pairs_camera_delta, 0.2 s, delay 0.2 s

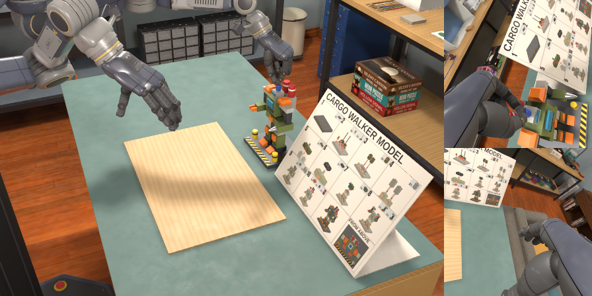R -146 -65 951, 0 81 58, 97 14 -20, 96, tips 15 -12 123, 21 106 124, 4 106 125, -13 107 122, -28 104 102. L 159 -201 1406, 1 81 58, -89 -27 38, 0, tips 15 -42 123, 17 -54 124, 6 -43 73, -10 -40 65, -21 -39 59. Base. Camera 914, -1 -81 -59

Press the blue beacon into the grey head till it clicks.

R: position x=+0 y=+0 z=+0 | L: position x=+0 y=+8 z=+5 grip=+1 thumb thumb_x=+0 thumb_y=+5 thumb_z=+1 index index_x=-1 index_y=-2 index_z=+1 middle middle_x=+0 middle_y=+0 middle_z=+2 ring ring_x=+0 ring_y=+0 ring_z=+1 little little_x=+0 little_y=-1 little_z=+1 | base forward=+0 left=+0 turn_left=+0.0
